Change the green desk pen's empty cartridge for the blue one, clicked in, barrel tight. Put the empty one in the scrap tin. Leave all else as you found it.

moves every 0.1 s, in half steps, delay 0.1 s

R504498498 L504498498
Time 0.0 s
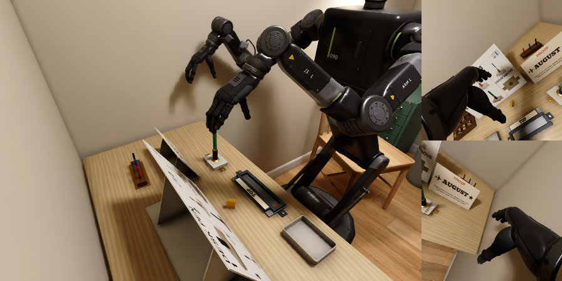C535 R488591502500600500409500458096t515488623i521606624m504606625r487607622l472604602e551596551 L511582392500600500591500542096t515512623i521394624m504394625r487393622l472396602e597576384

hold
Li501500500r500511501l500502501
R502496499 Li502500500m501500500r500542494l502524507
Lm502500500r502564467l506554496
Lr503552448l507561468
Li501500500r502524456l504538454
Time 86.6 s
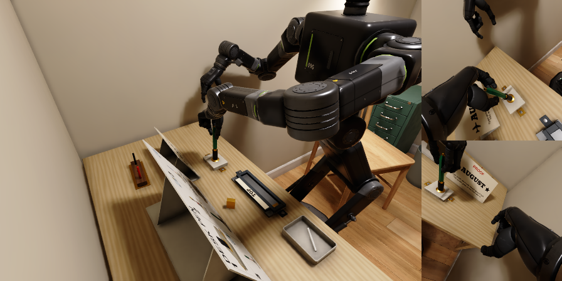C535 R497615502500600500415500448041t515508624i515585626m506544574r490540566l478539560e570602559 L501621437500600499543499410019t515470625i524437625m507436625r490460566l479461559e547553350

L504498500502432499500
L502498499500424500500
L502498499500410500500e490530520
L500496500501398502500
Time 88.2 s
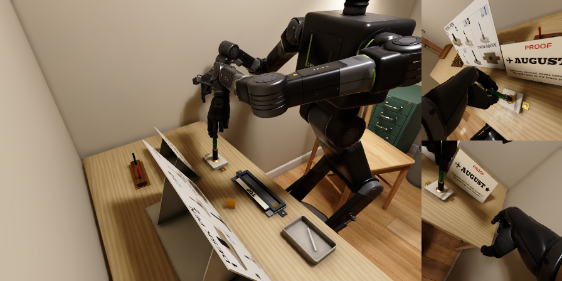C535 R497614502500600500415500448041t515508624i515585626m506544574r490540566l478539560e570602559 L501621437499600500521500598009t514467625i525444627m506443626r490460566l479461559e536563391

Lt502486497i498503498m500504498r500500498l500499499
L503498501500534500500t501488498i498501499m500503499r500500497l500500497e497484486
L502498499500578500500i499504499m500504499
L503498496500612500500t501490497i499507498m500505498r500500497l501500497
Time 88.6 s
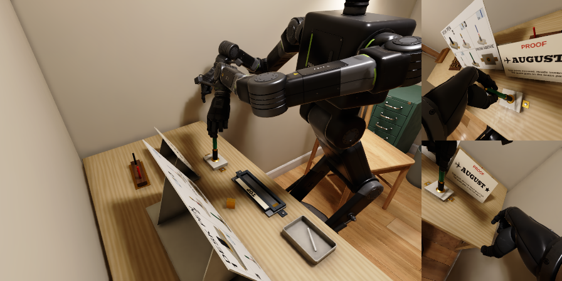C535 R497614502500600500415500448041t515508624i515585626m506544574r490540566l478539560e570602559 L501621438500600500534500594007t515464625i524442626m506442626r490460564l479461557e536562390

L503498496500622500500t502489496i499508497m500506497r500500497
L503498496500624500500t502487496m499507497l501499498e519476402
L502498499500624500500t502485495i498508497r500500497l500500498
L502498499500622500500l500500498e532472402
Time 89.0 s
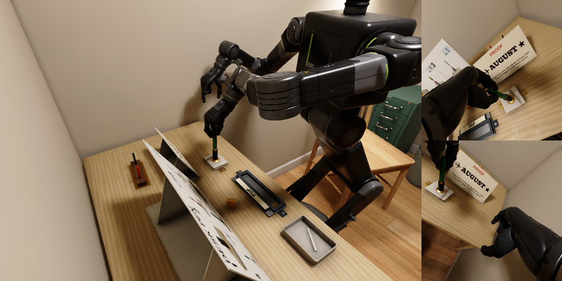C535 R497614502500600500415500448041t515508624i515585626m506544574r490540566l478539560e570602559 L501621437500600500592500540006t515464625i525444626m506443625r490460561l479460554e538555373

L502498499500622500500r500499497l500500498
L503498496502618499500l500499498e534458423
L503498496502612499500
L504498498502598499500t501486495r499499499l500499499
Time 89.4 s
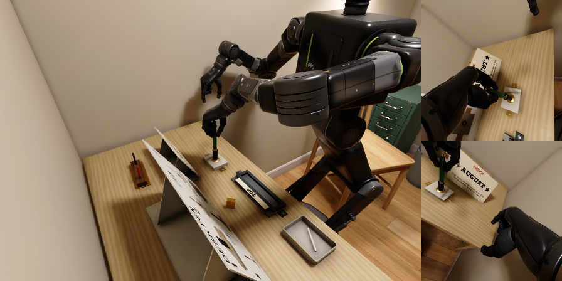C535 R497615502500600500415500448041t515508624i515585626m506544574r490540566l478539560e570602559 L501621437500600499592499461005t515463624i525443626m505443625r491459558l479460552e544549356

L502498499502580499500
L502498499504564498500
L502498499502556499500i497509496m501507496r500499499l500499500
L502498499500554500500
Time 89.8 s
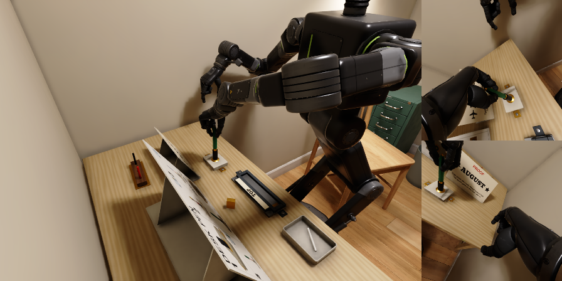C535 R497614502500600500415500448041t515508624i515585626m506544574r490540566l478539560e570602559 L501621437501600500560499420005t515463624i525443626m505443625r490458557l479459551e546541353

L502498499500558500500e506552488
L502496499500564500500e509594487
L503496496502568499500e508608498
L503496496502576499500e498594523
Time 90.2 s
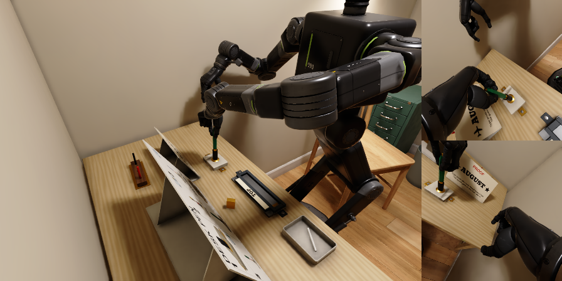C535 R497614502500600500415500448041t515508624i515585626m506544574r490540566l478539560e570602559 L501621437500600499524499403006t515464624i524443625m506443625r490458556l478458551e546548352

L503498496500594500500
L502498499500612500500
L502498499500622500500
L504498498500624500500
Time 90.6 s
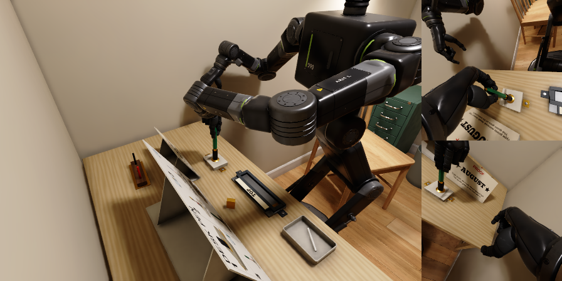C535 R497614502500600500415500448041t515508624i515585626m506544574r490540566l478539560e570602559 L500621437500600500461500408006t515464624i524443625m507443625r490458556l478458551e543562361

L503498496500626500500e464484631
L503496496498626501500t501485495i499508497m499507497r500499499
L501496497496626502500
L502496499496612502500t501490497i499505498m500505498
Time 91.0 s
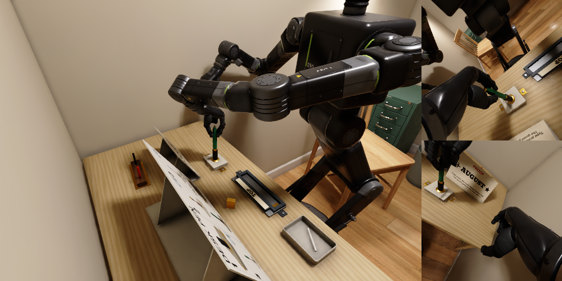C535 R497614502500600500415500448041t515508624i515585626m506544574r490540566l478539560e570602559 L500621437500600501406501467006t514464624i524444625m506443625r490457556l478458551e536561385

L504496498498570501500t500498500i499501500m501501500r500501500
L503496496498530501500t500501500i499499500m501499500
Lt499501500i499498500m500498500
L500498496496486502500t500501500i500498500m500497500
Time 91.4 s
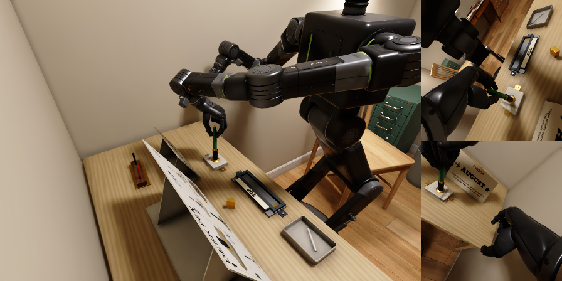C535 R497614502500600500415500448041t515508624i515585626m506544574r490540566l478539560e570602559 L501621437501600501400501508009t515467625i524442625m507442625r490458556l478458551e535560398

L500498496498444501500t500502500i500497500m500497500e500502460
L503500496499402503500t500504499i500495500m500495500r500501502l500501501
L502498495501380502500t500503499r500501504l500501504e510514379
L504498494500374500500l500501503
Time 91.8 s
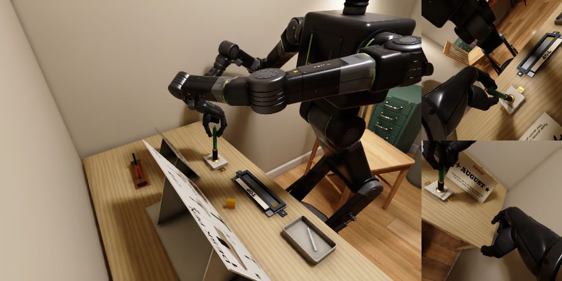C535 R497614502500600500415500448041t515508624i515585626m506544574r490540566l478539560e570602559 L500621437500600499406500467016t515469625i524438625m507438625r490458557l478459552e536560391

L502496495500374500500r500501506l501501505e536512367
L504498498501374502500l500500503
L504498500503376501500r500501505l500500503e546496384
L504496500503384501500r500500502l500500502
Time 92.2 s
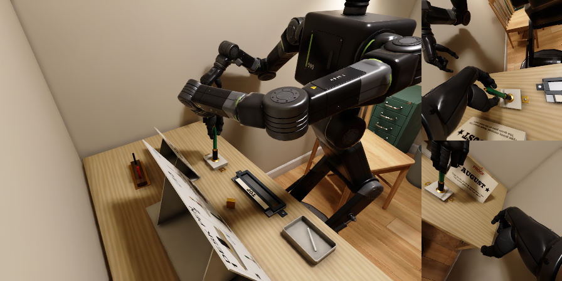C535 R497614502500600500415500448041t515508624i515585626m506544574r490540566l478539560e570602559 L500621437500600498461498408019t515470624i524436625m507436625r490460563l478460557e541563366

L504496498503398501500r500500502e531460427
L504498500504414503500l501501502
L503498501502422504500e508444471
L503496501503428501500e502440486
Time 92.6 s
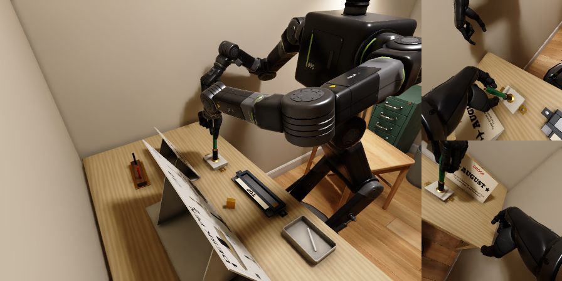C535 R497615502500600500415500448041t515508624i515585626m506544574r490540566l478539560e570602559 L501621437500600499526499403019t515470624i524436625m507436625r490460566l479461559e547557352

L504496500502430499500
L504498498502432499500
L504498500500430500500
L502498499500418500500
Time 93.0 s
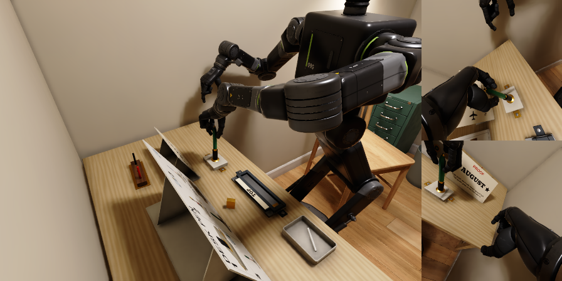C535 R497614502500600500415500448041t515508624i515585626m506544574r490540566l478539560e570602559 L501621437501600500566499425019t515470624i524436625m507436625r490460566l479461560e547549350

L500498500501404502500
L498498501501390502500e477544549
L499498503501382502500
L501496502500378500500e462534592
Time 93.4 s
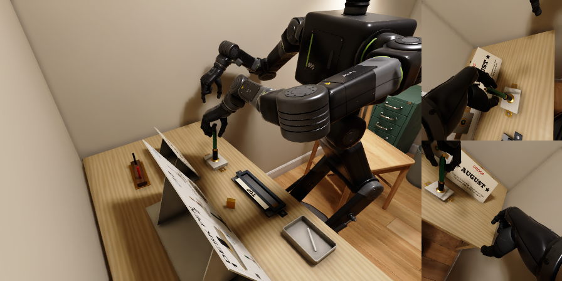C535 R497614502500600500415500448041t515508624i515585626m506544574r490540566l478539560e570602559 L501621437501600501598500480019t515470624i524436625m507436625r490460566l479461560e546556354

L502498499498376501500
L501498497497374499500
L502500499499374498500i500501500m499501500e475522610
L502500499499376498500t500496500i500505500m499505500e481510607
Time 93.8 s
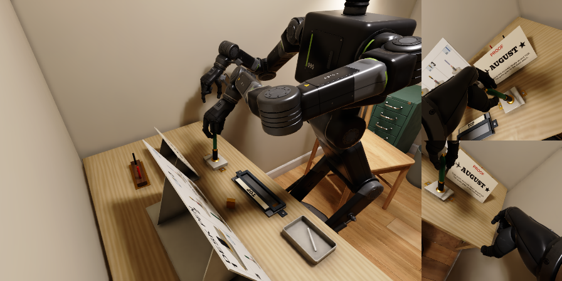C535 R497614502500600500415500448041t515508624i515585626m506544574r490540566l478539560e570602559 L501621437500600501581500559019t515470624i524436625m507436625r490460566l479461560e539564372

L502498499497378499500m500505500e482484600
L504500498499410498500t500496500i500505500m500505500e488480571
L502496499497454499500t500496500i500505500m500505500
Li500505500m500501500
